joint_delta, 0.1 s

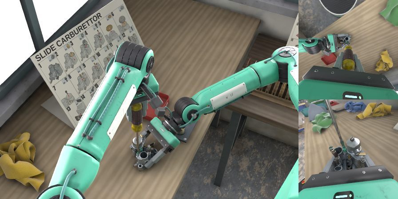R joints 73 52 -91 113 -80 21 -28, 561 -59 20, 26 85 -46, 96 -29 -1, 75. L joints 106 11 -81 85 103 -102 -132, 560 -45 250, 2 -1 -100, 49 87 1, 31. Torso joints 503. Base. Camera 139 433 1053, 40 -51 -76, -79 -61 -1

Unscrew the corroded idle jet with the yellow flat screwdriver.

R501500498501495499503490 L499500501502498504502469 B500500500
